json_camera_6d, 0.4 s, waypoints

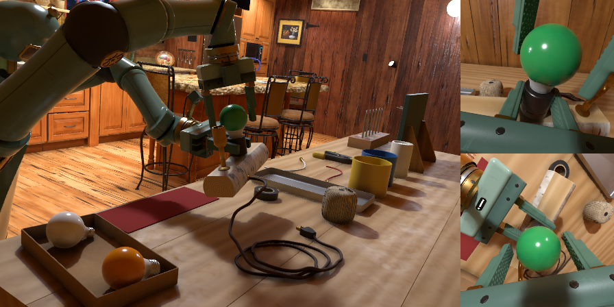R 5 -72 887, 15 95 27, 94 -22 26, 78. L 20 -17 900, 85 22 -48, -53 30 -79, 38. Camera 345, 11 -97 -23
{"right": {"position": [0.005, -0.072, 0.887], "rotation": [-0.312, -0.217, 0.925, 0.939, -0.222, 0.264], "gripper": 0.078}, "left": {"position": [0.020, -0.017, 0.900], "rotation": [0.030, -0.929, -0.368, -0.530, 0.298, -0.794], "gripper": 0.038}}

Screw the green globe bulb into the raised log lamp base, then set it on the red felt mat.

{"right": {"position": [0.004, -0.074, 0.887], "rotation": [-0.309, -0.218, 0.926, 0.940, -0.220, 0.262], "gripper": 0.086}, "left": {"position": [0.021, -0.015, 0.899], "rotation": [0.026, -0.930, -0.367, -0.528, 0.299, -0.795], "gripper": 0.000}}
